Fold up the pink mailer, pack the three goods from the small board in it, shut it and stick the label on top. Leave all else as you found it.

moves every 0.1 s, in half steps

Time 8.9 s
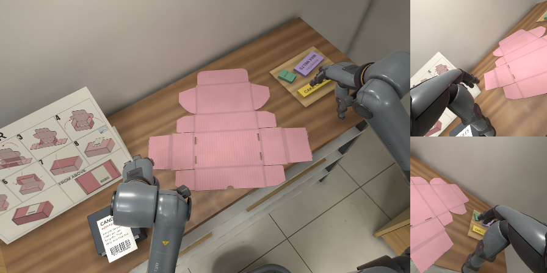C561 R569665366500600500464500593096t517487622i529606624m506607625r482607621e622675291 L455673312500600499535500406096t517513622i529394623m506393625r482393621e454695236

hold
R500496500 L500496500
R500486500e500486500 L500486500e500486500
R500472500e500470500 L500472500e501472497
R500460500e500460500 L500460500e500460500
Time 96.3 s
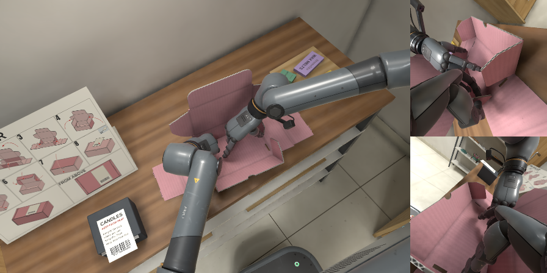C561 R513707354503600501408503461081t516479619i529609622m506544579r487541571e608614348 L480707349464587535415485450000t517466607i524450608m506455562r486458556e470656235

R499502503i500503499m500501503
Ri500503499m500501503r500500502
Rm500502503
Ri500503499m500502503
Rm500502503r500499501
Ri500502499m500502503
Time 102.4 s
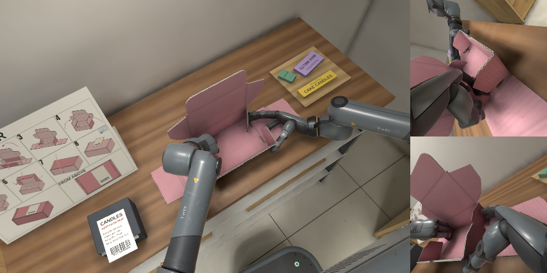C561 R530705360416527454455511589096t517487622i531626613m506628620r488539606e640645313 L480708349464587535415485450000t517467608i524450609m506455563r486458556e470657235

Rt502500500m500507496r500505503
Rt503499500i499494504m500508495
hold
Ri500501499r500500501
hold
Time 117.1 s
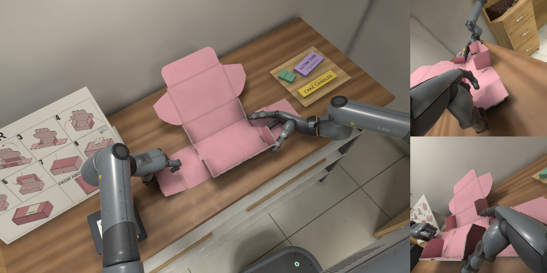C561 R530705360416527454455511589096t518484621i530618618m506637615r488538605e640645314 L453709331509599505416511448028t517483608i527423609m506456575r487460566e458648239

L506536506
L525520517t500501500
L520508516
hold
L501502502
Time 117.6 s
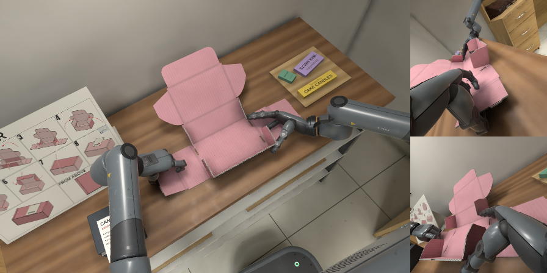C561 R530705360416527454455511589096t518484621i530618618m506637615r488538605e640645314 L456713333509599505416510448029t517484608i527423609m506456575r487460566e460650241

R500512496 L501502502
L502498503
L508476509
L518452512
L531436518
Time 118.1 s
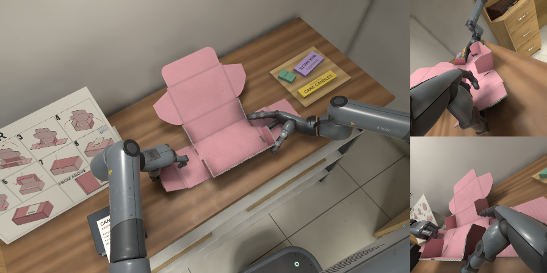C561 R530705360416527454455511589096t518484621i530618618m506637615r488538605e640644314 L459705335509599506416510447029t517485608i527423609m506456575r487460566e459649240

L541428523
L551432531
L559440536e510504522
L562456536t500499500
L562468536
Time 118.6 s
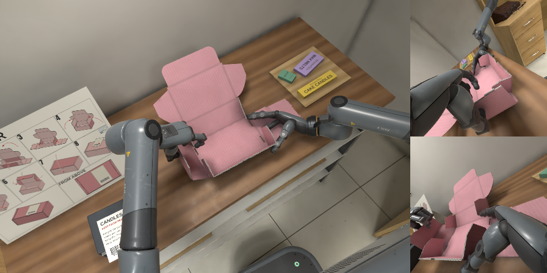C561 R530705360416527454455511589096t518484621i530618618m506637615r488538605e640645314 L475689344509599506416510447029t518485608i527423609m506456575r487460566e461650244

L560478537
L552488533
L514500510
L470508486
L448512474t499500500
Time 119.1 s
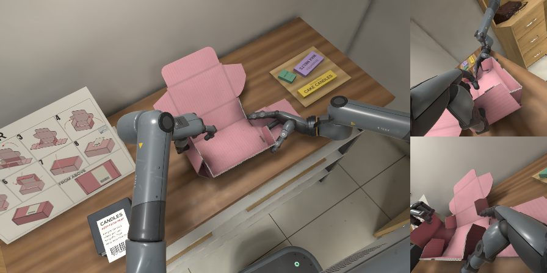C561 R530705360416527454455511589096t518484621i530618618m506637615r488538605e640645314 L478687346509599506416510447028t517484608i527423609m506456575r487460566e462650247

L445516471
L447528473
L447542473
L444550472
L445542474t501500500
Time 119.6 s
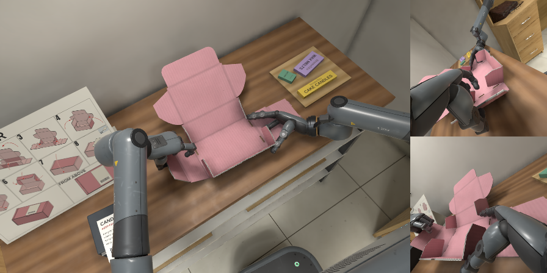C561 R530705360416527454455511589096t518484621i530618618m506637615r488538605e640645314 L464697338509599506416511447028t517484608i527423609m506456575r487460566e459649241

L463500483498508501500
L480454491500514500500
L478438488504512502500
L463448476507506503500
L444470462513498501500
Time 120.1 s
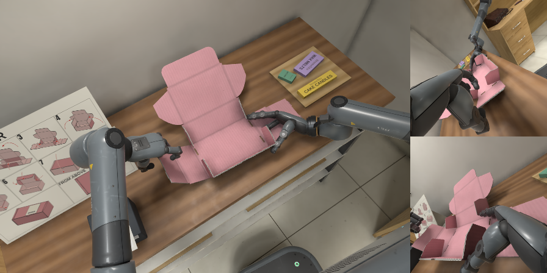C561 R530705360416527454455511589096t518484621i530618618m506637615r488538605e640645314 L455686332508599510412511454028t517484608i527423609m506456575r487460566e454646237

L434492453517490501500
L430502447518486502500
L435502451516488502500
L458500472510492501500
hold
